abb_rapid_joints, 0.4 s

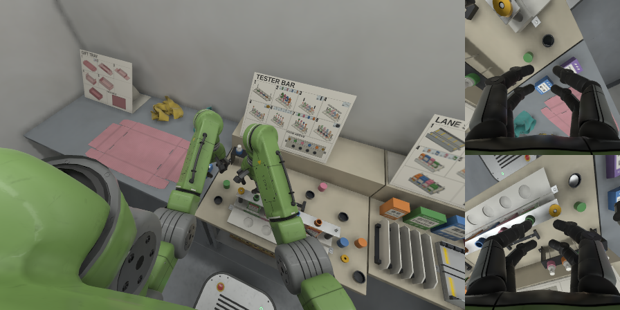R joints -39 9 46 59 118 150 91, 457 107 204, 1 1 -100, 40 92 1, 33, tips 18 -24 147, 18 25 147, -18 18 145, -18 -18 145. L joints 10 -26 82 53 53 -139 3, 463 269 191, 1 0 -100, -77 64 -1, 29, tips 19 23 146, 18 -21 146, -18 -21 146, -18 23 145. Torso joints 810. Base. Camera 102 33 849, 55 24 -80, 40 -92 0
T_ROB_R: MoveAbsJ [-38.9,9.1,45.8,59.5,118.4,149.9,90.6], vmax, fine, tool0;
T_ROB_R: g_MoveTo 33.1;
T_ROB_R: Set_thumb [18.2,-24.0,146.9];
T_ROB_R: Set_index [18.4,25.0,146.8];
T_ROB_R: Set_middle [-18.4,18.0,144.6];
T_ROB_R: Set_ring [-18.4,-17.9,144.5];
T_ROB_L: MoveAbsJ [10.4,-26.4,81.9,53.1,53.2,-138.7,2.6], vmax, fine, tool0;
T_ROB_L: g_MoveTo 28.6;
T_ROB_L: Set_thumb [18.5,23.3,146.3];
T_ROB_L: Set_index [18.4,-21.3,145.6];
T_ROB_L: Set_middle [-18.4,-21.3,145.6];
T_ROB_L: Set_ring [-18.4,23.1,145.5];
Set_torso [810.1];
Set_base [0.0,0.0,0.0];

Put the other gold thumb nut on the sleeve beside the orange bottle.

T_ROB_R: MoveAbsJ [-27.8,-10.3,55.7,71.9,109.7,159.7,100.8], vmax, fine, tool0;
T_ROB_R: g_MoveTo 33.7;
T_ROB_R: Set_thumb [18.2,-24.6,146.9];
T_ROB_R: Set_index [18.4,25.8,146.8];
T_ROB_R: Set_middle [-18.4,23.9,146.5];
T_ROB_R: Set_ring [-18.4,-23.3,146.7];
T_ROB_L: MoveAbsJ [5.8,-31.7,85.5,52.9,50.6,-134.8,40.6], vmax, fine, tool0;
T_ROB_L: g_MoveTo 32.7;
T_ROB_L: Set_thumb [18.5,24.5,146.1];
T_ROB_L: Set_index [18.4,-24.3,146.5];
T_ROB_L: Set_middle [-18.4,-24.3,146.5];
T_ROB_L: Set_ring [-18.4,24.2,146.3];
Set_torso [814.7];
